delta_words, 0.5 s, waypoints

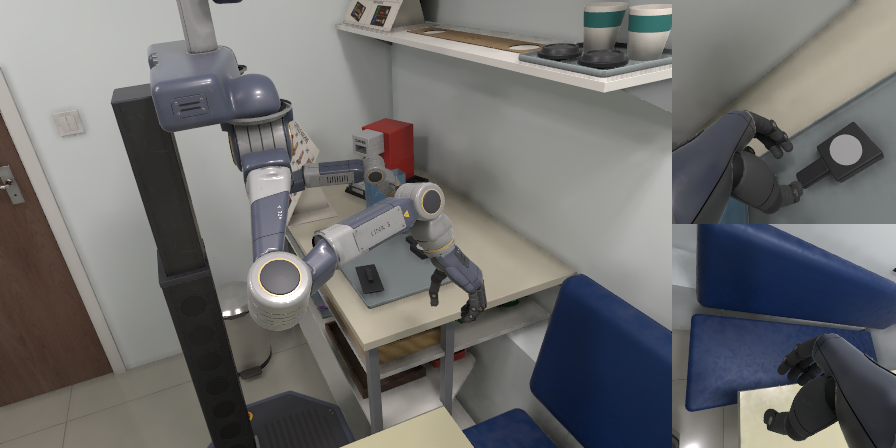R 170 611 745, -25 97 3, 94 25 -25, 44, tips 15 17 124, 21 76 126, 4 77 125, -12 77 122, -27 79 109. L 171 748 1325, 0 100 0, -91 0 -41, 36, tips 15 -21 125, 24 -73 126, 6 -72 125, -10 -40 66, -21 -39 60. Base. Camera 827, -4 48 88, 100 9 0

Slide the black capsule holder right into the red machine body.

R right 0 open 1t500500500i500501500m500500500r500500500l500500500 L left 3 down 55 ccw 2 open 1t500499500i500500500m500500500r500500500l500500500 B500500500
